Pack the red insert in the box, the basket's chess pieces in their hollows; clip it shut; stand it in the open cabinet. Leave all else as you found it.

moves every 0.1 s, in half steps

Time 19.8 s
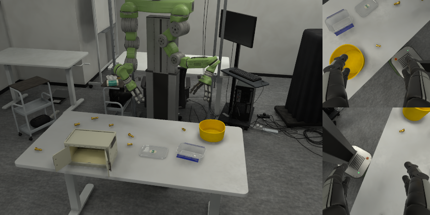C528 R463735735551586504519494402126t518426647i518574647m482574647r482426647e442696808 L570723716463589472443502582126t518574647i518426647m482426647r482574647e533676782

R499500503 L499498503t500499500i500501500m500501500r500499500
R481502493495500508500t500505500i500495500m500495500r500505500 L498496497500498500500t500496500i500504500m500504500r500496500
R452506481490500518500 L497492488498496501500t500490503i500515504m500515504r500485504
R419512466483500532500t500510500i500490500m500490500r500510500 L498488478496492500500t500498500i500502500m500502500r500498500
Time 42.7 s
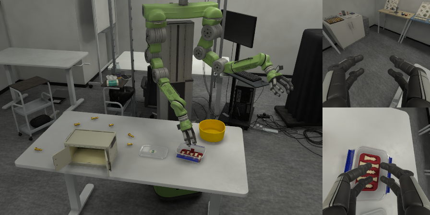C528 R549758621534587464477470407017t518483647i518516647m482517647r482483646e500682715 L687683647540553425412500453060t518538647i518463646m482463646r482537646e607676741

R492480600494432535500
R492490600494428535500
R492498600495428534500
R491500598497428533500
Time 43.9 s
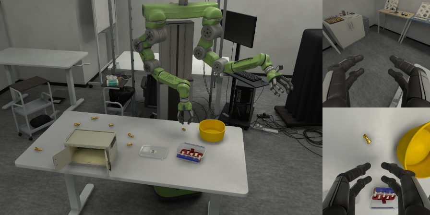C528 R544755683508599494599491490023t518481647i518519647m482519647r482481646e485677740 L687683647540553425412500453060t518538647i518463646m482463646r482537646e607676741

R493542593511430514500
R493560585512436511500
R491566572511448510500
R494554554509460506500
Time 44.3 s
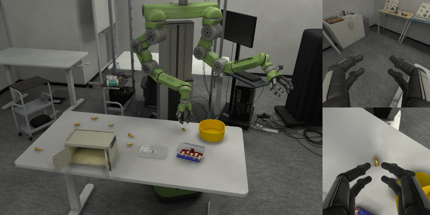C528 R543766701499600502594500534023t518481647i518519647m482519647r482481646e482679740 L687683647540553425412500453060t518538647i518463646m482463646r482537646e607676741

R496532531504478502500
hold
R498500504502498499500
hold
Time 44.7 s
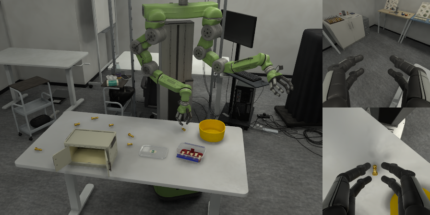C528 R542770704498600504590500543023t518481647i518519647m482519647r482481646e482680739 L687683647540553425412500453060t518538647i518463646m482463646r482537646e607676741

R498500501500500500500
hold
hold
hold
R496526500
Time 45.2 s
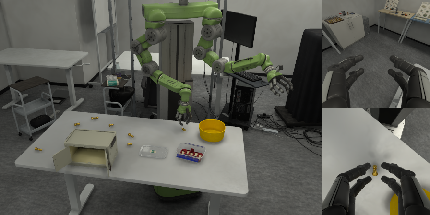C528 R542770704498600504590500543023t518481647i518519647m482519647r482481646e482681739 L687683647540553425412500453060t518538647i518463646m482463646r482537646e607676741

R491550501
R489556502
R494540502
R498522501
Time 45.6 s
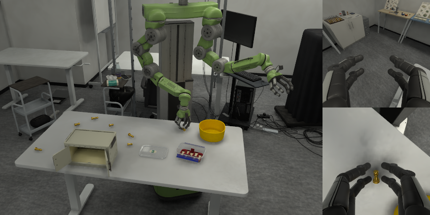C528 R541780704498600505590500543023t518481647i518519647m482519647r482481646e484684739 L687683647540553425412500453060t518538647i518463646m482463646r482537646e607676741

hold
hold
Rt500503500i500497500m500497500r500502500
Rt500505500i500495500m500495500r500505500
Rt500505500i500495500
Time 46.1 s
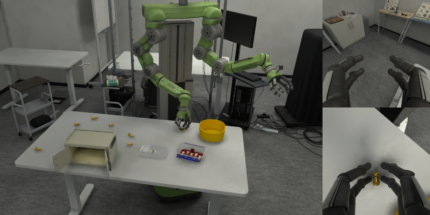C528 R541781704498600504590500543018t518483647i518517647m482517647r482482646e484684738 L687683647540553425412500453060t518538647i518463646m482463646r482537646e607676741

Rt500505500i500495500m500495500r500505500
Rt500505500i500495500m500495500r500505500
Rt500505500i500495500m500495500r500505500
Rt500505500i500495500m500495500r500505500
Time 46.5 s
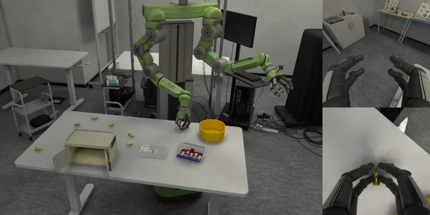C528 R541781704498600504590500543006t518489647i518512647m482512647r482487647e484684738 L687683647540553425412500453060t518538647i518463646m482463646r482537646e607676741

Rt500505500i500495500m500499500r500500499
Rt500505500i500495500r500500499
Rt500501500i500498499m500496499r500504499
Rt500504497i500493496m500489496r500511497
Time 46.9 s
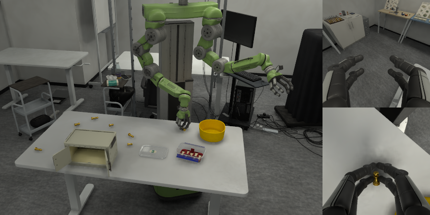C528 R541780704498600504590500543000t518494647i518508647m482512647r482487647e484684738 L687683647540553425412500453060t518538647i518463646m482463646r482537646e607676741

Rt500509495i500486492m500482492r500517493
Rt500512493i500482490m500478489r500522490
Rt500505498i500492496m500488495r500512495
Rt500500499i500499499m500495498r500506498
R498496501
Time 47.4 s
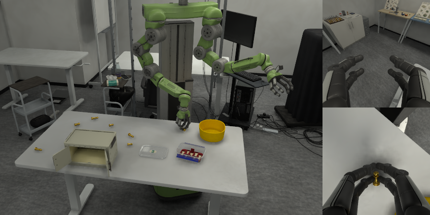C528 R541781704498600504590500543000t518494646i518506645m482510647r482489647e484684738 L687683647540553425412500453060t518538647i518463646m482463646r482537646e607676741

R498484501t500500499r500506498
R499468498
R500442488500504500500
R498420475500508500500
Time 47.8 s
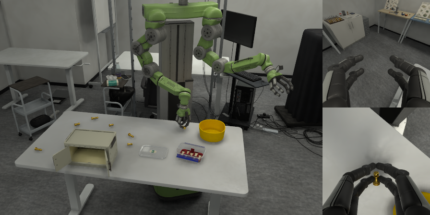C528 R541774703498600504591500542000t518493645i518507645m482511647r482489647e483682739 L687683647540553425412500453060t518538647i518463646m482463646r482537646e607676741

R499404461500512500500t500502500
R499402451498516501500
R500410433498520501500i500497500
R499428417499524503500
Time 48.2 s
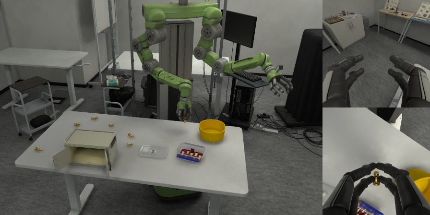C528 R541755693499600504595500532000t518493646i518507645m482511647r482489647e485676740 L687683647540553425412500453060t518538647i518463646m482463646r482537646e607676741

R500458400499530503500i500497499
R500482388497534502500
R500496384496536500500t500502499
R500498384496536500500
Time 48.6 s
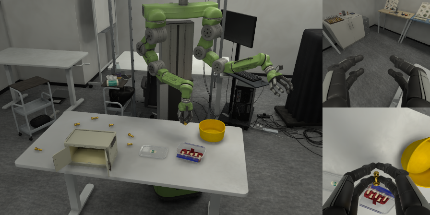C528 R542750672499600503599501510000t518493646i518506646m482511647r482489647e495677730 L687683647540553425412500453060t518538647i518463646m482463646r482537646e607676741

R500498384496536500500
R500498384496536500500
R500502384496536500500
R501510386496536500500
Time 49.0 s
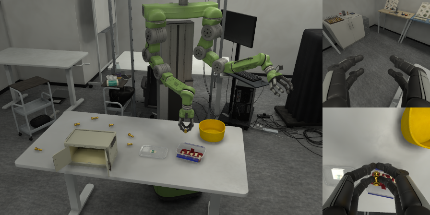C528 R542750648499600503599501485000t518493646i518507645m482511647r482489647e505676713 L687683647540553425412500453060t518538647i518463646m482463646r482537646e607676741

R500532393496534500500
R501552405494530499500
R499558425496524498500
R499550446496516498500
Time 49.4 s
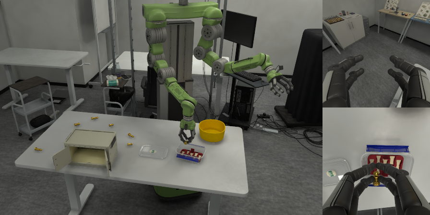C528 R542759628500600502593501465000t518493646i518507645m482511647r482489647e511676695 L687683647540553425412500453060t518538647i518463646m482463646r482537646e607676741

R499530472497508499500
hold
R499500503e498514508
R499498503497500499500e497516507 Le502498499
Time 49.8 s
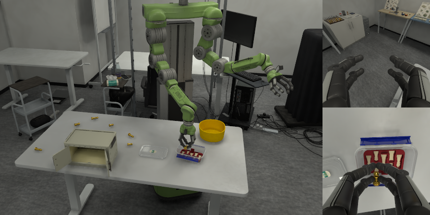C528 R542763624500600501592501461000t518493646i518507645m482511647r482489647e512676691 L687683647540553425412500453060t518538647i518463646m482463646r482537646e607676741

Re499508503
hold
hold
hold
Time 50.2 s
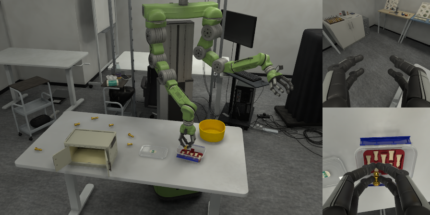C528 R542763624500600501592500461000t518493646i518507645m482511647r482489647e512677691 L687683647540553425412500453060t518538647i518463646m482463646r482537646e607675741

hold
R499514503
R499532503
R497546502
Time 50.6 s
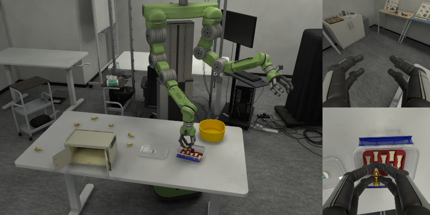C528 R543765624500600501592500461000t518493646i518507645m482511647r482489647e512678690 L687683647540553425412500453060t518538647i518463646m482463646r482537646e607675741

R498550501497502499500
R498546501
R498536501
R498522501
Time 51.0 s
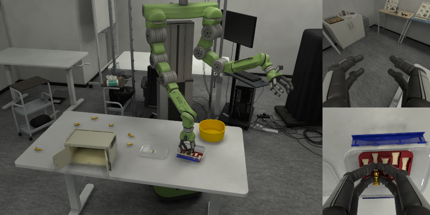C528 R543775624500600500592500460000t518493646i518507645m482511647r482489647e514679688 L687683647540553425412500453060t518538647i518463646m482463646r482537646e607675741

R497514502
R496506500
hold
R497500499t500499500i500500499m500496498r500503498
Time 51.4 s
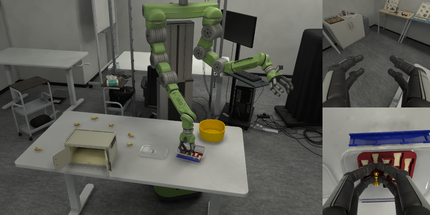C528 R542777624500600500592500460000t518493646i518507645m482511647r482489647e514680687 L687683647540553425412500453060t518538647i518463646m482463646r482537646e607675741

Rt500494500i500505500m500501499r500499499
Rt500491501i500509501m500505500r500496500
Rm500505500r500496500
Ri500506501m500505500r500496500
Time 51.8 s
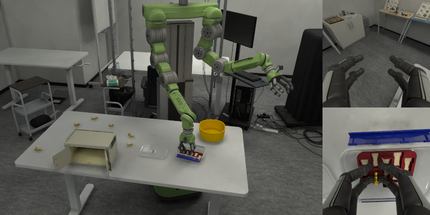C528 R542778623500600500592500460009t518487646i518512646m482513646r482487646e514680687 L687683647540553425412500453060t518538647i518463646m482463646r482537646e607675741

Rt500497500
Rm500501500r500499500
hold
hold
R499484503t500500501
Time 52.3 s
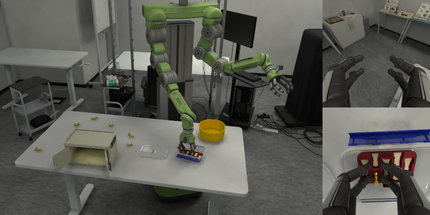C528 R542778623500600500592500460017t518483646i518516646m482517646r482484646e514680687 L687683647540553425412500453060t518538647i518463646m482463646r482537646e607675741

R498466504t500501500
R496440500t500501500
R490422499500504500500t500497500i500503500m500503500r500497500
R467414490491526496500t500495500i500506500m500505500r500495500
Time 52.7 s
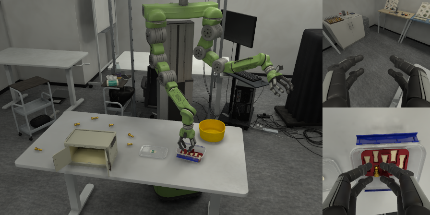C528 R542767623500600499591499460017t518483647i518516646m482517646r482483646e512678691 L687683647539553425412500453060t518538647i518463646m482463646r482537646e607675741

R443418482482552495500t500497500i500503500m500503500r500497500
R424422477477568493500t500494500i500507500m500506500r500493500
R418422472474574493500t500498500i500503500m500503500r500497500
R416426473474574488500t500493500i500508500m500507500r500492500e465502546
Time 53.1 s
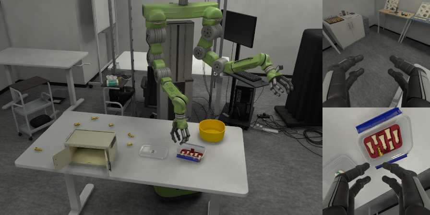C528 R529751619502599483567487427030t518477647i518523646m482522646r482477646e503678702 L687683647539553425412500453060t518538647i518463646m482463646r482537646e607675741

R418426472475574483500e468502542
R418426472475572480500e472500537
R420426471474570478500i500502500r500498500 Le502504499
R418428472473570477500m500501500
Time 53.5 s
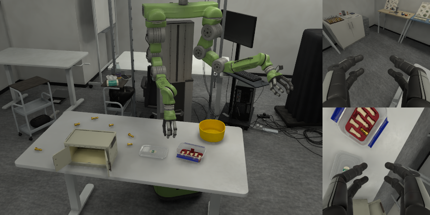C528 R513736612502594465521466408040t518472647i518528646m482527647r482472646e497678710 L687683647539553425412500453060t518538647i518463646m482463646r482537646e607675741

R418426472475568471500
R418424472475566468500
R419426473473564465500
R419428473474562462500
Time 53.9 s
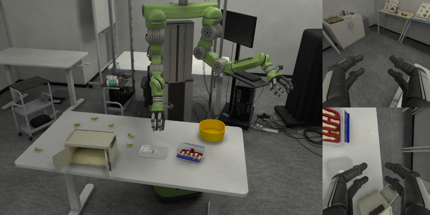C528 R496720605502586448469451418040t518472647i518528646m482528647r482472646e493677715 L687683647539553425412500453060t518538647i518463646m482463646r482537646e607676741

R419428473474560460500
R421428472473558458500
R420428471474556455500
R421428472474554452500
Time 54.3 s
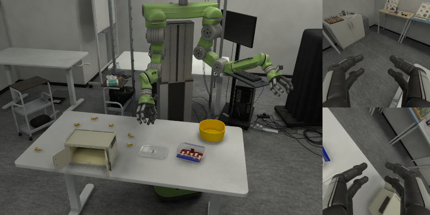C528 R480705599502574433426456449040t518472647i518528646m482528647r482472646e490675716 L687683647539553425412500453060t518538647i518463646m482463646r482537646e607676741

R421426472475552450500
R419426473474550448500
R423430476474546448500
R432440479477538453500
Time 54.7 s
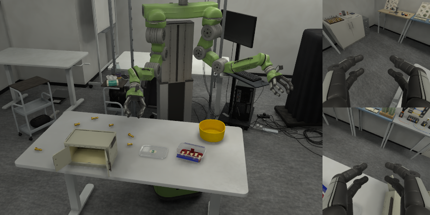C528 R464690593501561421402483486040t518472647i518528646m482528647r482472646e487673713 L687683647540553425412500453060t518538647i518463646m482463646r482537646e607676741

R449452483481530462500
R471472492489518479500
R490490499
hold
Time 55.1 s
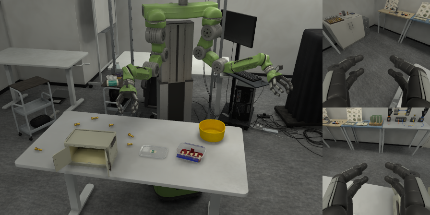C528 R457684590500554416400500500040t518472647i518528646m482528647r482472646e485671712 L687683647540553425412500453060t518538647i518463646m482463646r482537646e607676741

hold
hold
hold
B500498495
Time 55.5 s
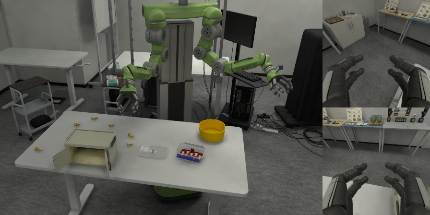C528 R457684590500554416400500500040t518472647i518528646m482528647r482472646e485672712 L687683647540553425412500453060t518538647i518463646m482463646r482537646e607676741

B500493485
B500488473
B499483462
B499478451
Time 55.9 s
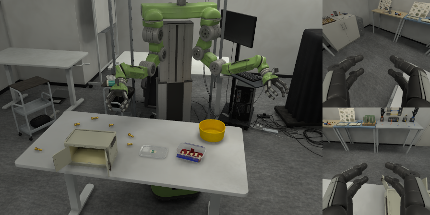C528 R442684595494554416400499507040t518472647i518528646m482528647r482472646e477672715 L676683637534553423409500460060t518538647i518463646m482463646r482537646e601676736

B498474442
B498471434
B497468427
B497465422
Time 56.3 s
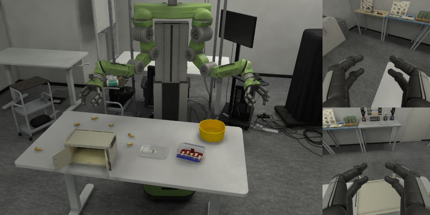C528 R395684617476554419404500528040t518472647i518528646m482528647r482472646e458672725 L632683609517553417402500479060t518538647i518463646m482463646r482537646e583676723

B497464418
B497463416
B496463415
B496463416
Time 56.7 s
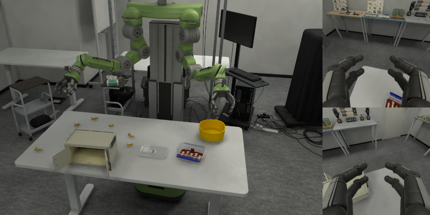C528 R349684653458554427413500550040t518472647i518528646m482528647r482472646e436672743 L577683589497553415400500503060t518538647i518463646m482463646r482537646e557676711

B497464420
B498466424
R504496502 B497469429
B497473437
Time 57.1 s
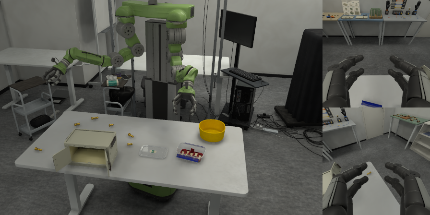C528 R316684693444554437425500567040t518472647i518528646m482528647r482472646e420672763 L526683583480553418403500524060t518538647i518463646m482463646r482537646e532676707

B498476447
B499480456
B500485466
B500490477
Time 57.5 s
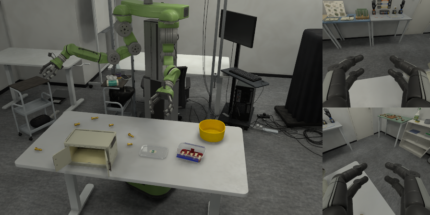C528 R302684719437554444434500575040t518472647i518528646m482528647r482472646e412671778 L497683585470553421406500535060t518538647i518463646m482463646r482537646e516676706

B500496489
hold
hold
hold
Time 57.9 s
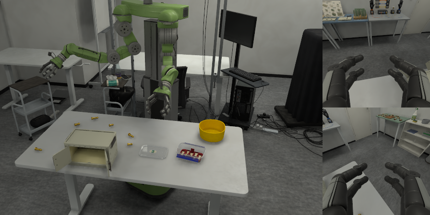C528 R302684721436554445435500576040t518472647i518528646m482528647r482472646e412672780 L495683584469553421407500536060t518538647i518463646m482463646r482537646e514676706

hold
hold
hold
hold
